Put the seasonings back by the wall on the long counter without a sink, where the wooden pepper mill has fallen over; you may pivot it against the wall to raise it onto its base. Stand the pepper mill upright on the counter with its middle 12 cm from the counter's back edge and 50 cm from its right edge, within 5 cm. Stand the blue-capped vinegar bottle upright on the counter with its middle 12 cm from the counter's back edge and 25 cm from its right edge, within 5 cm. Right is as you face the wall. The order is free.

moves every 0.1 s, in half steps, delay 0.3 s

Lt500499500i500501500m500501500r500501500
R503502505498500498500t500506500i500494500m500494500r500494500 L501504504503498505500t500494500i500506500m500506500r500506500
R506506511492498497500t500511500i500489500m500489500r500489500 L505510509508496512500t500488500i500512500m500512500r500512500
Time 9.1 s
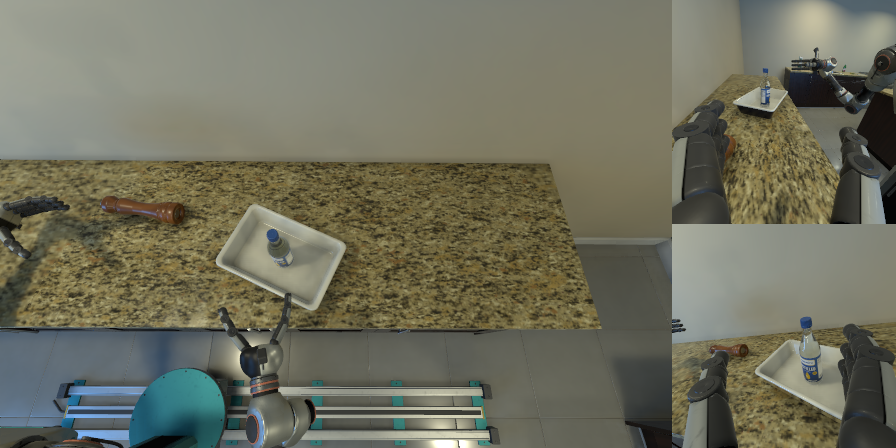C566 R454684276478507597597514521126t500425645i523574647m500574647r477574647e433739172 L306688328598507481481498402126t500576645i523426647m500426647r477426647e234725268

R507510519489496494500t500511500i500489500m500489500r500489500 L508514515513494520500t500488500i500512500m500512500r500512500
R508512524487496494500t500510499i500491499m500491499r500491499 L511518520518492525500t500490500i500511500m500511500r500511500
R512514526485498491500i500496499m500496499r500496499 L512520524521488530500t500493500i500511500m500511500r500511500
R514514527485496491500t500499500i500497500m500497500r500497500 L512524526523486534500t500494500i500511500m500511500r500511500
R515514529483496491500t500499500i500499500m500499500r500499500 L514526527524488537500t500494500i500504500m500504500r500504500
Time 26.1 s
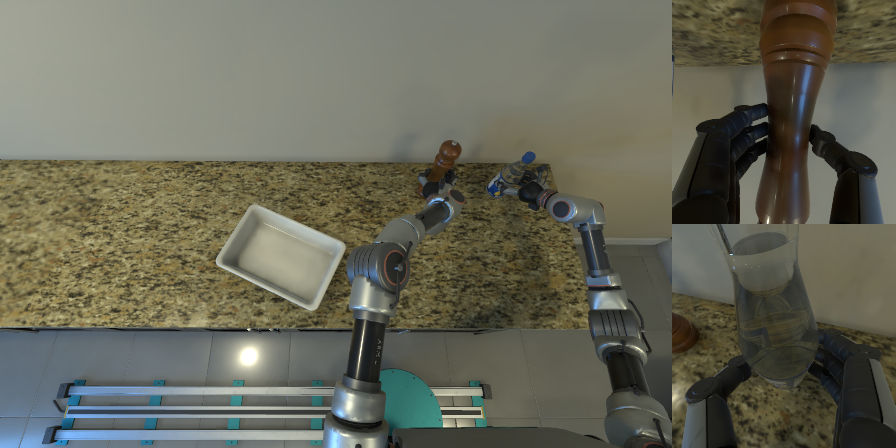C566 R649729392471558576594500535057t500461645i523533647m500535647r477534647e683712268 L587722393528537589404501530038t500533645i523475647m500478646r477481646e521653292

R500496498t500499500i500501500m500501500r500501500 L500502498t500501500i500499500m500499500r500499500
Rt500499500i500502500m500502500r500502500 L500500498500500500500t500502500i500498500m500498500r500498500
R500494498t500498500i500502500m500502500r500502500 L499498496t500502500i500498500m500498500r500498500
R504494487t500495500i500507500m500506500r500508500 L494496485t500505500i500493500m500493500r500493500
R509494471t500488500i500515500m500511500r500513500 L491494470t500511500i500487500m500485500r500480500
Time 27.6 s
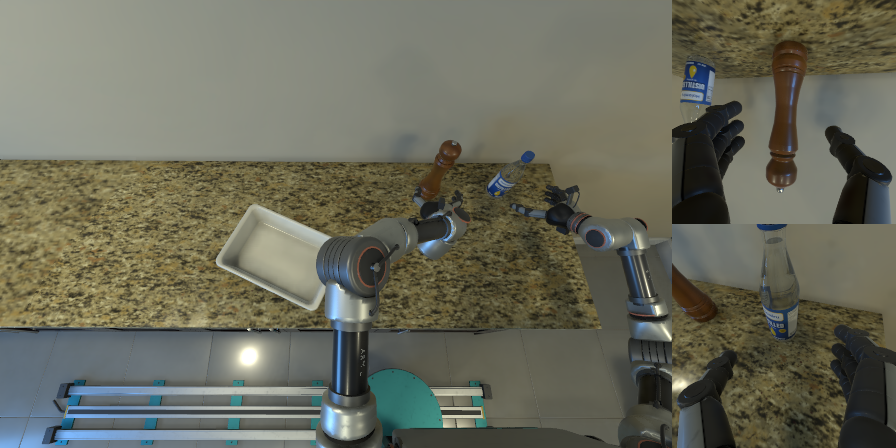C566 R660716364473561574594499534112t500434645i523564647m500564647r477564647e705708248 L578709364526553581405500530095t500557645i523445647m500445647r477445647e506626286

R511478482496500499500 L495476483e572432445
R503494492 L499488496e530476477
L497500504
R495502505
hold
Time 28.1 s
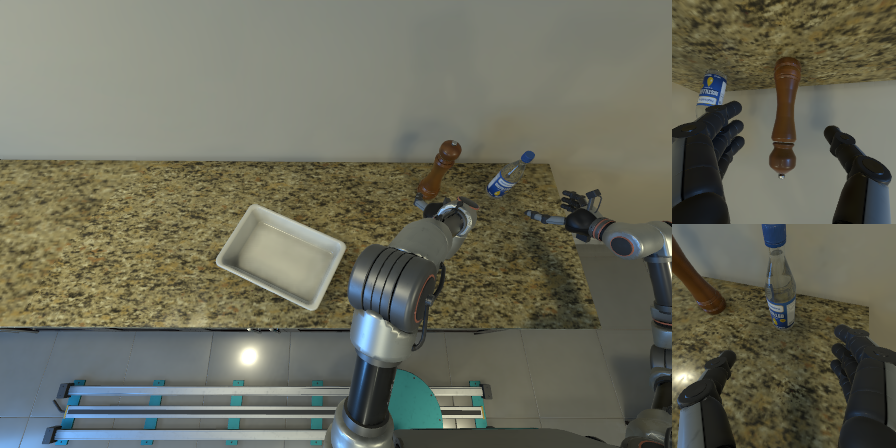C566 R663709356473564572594500535113t500433645i523564647m500564647r477564647e710704245 L576702356523563574405500530094t500557645i523444647m500445647r477445647e520607273

hold
R504500499 L505498497
R504500501 L504500499
hold
hold
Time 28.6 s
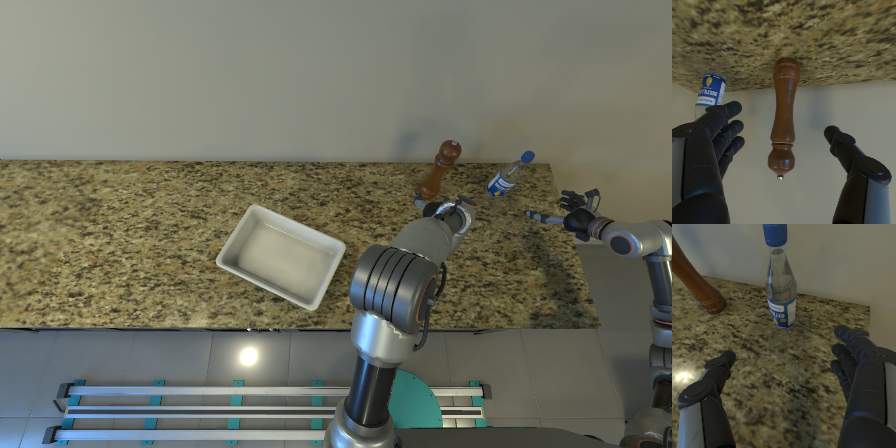C566 R663709357473565572594500535113t500433645i523564647m500564647r477564647e710704246 L576702357523563574405500530094t500557645i523444647m500445647r477445647e520607273

R500500500
hold
hold
hold
hold
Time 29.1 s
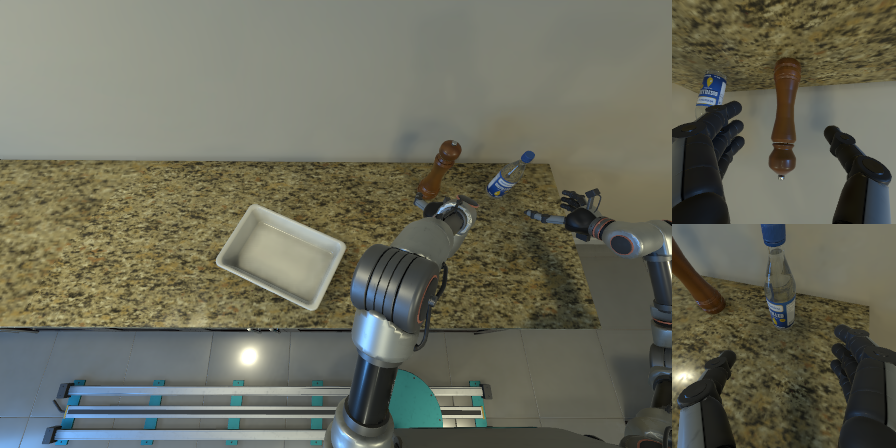C566 R663709357473565572594500535113t500433645i523564647m500564647r477564647e710704246 L576703357523563574405500530094t500557645i523444647m500445647r477445647e520607273

hold
hold
hold
hold
hold
hold
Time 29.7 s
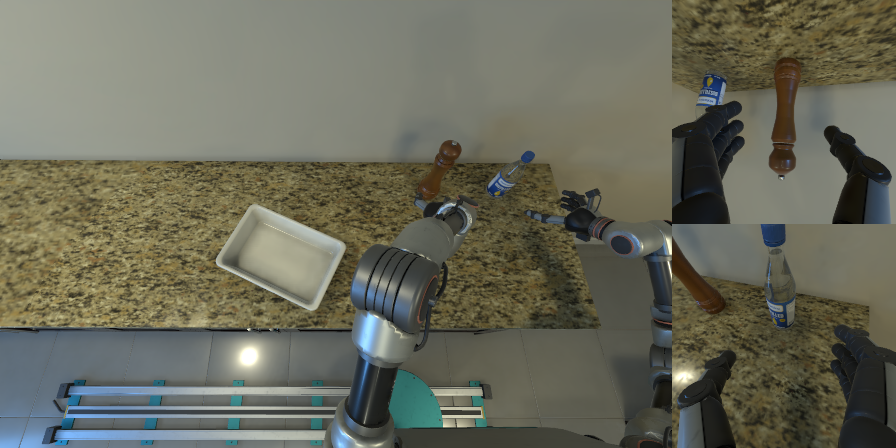C566 R663709357473565572594500535113t500433645i523564647m500564647r477564647e710704246 L576703357523563574405500530094t500557645i523444647m500445647r477445647e520607273

hold
hold
hold
hold
hold
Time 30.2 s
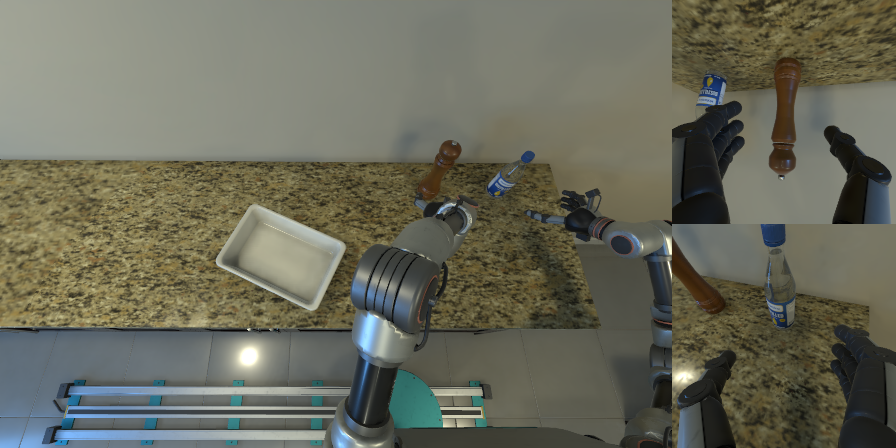C566 R663709357473565572594500535113t500433645i523564647m500564647r477564647e710704246 L576703357523563574405500530094t500557645i523444647m500445647r477445647e520607273

done
